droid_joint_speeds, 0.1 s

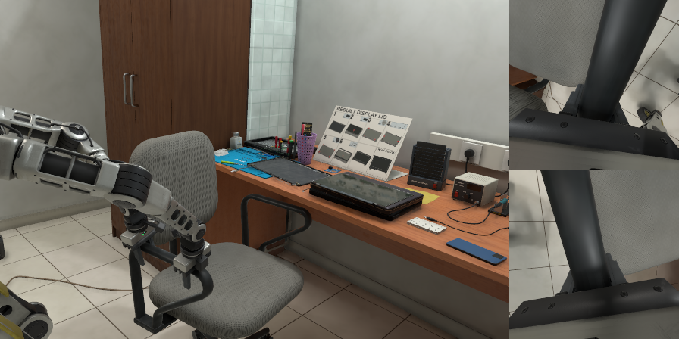R joints 74 27 -122 56 -63 34 -93, 545 -196 622, 16 27 -95, 92 31 25, 39. L joints 73 -3 -122 62 71 -56 11, 481 -6 630, 24 9 -97, -91 -34 -26, 39. Torso joints 338. Base. Camera -11 -1206 1320, 58 76 -29, 80 -60 4

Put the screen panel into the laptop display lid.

[-0.01, 0.00, 0.01, -0.02, 0.02, 0.00, -0.02, 0.74, -0.01, -0.01, 0.01, -0.02, -0.01, -0.02, -0.01, 0.73, 0.000, -0.066, -0.004, 0.49]
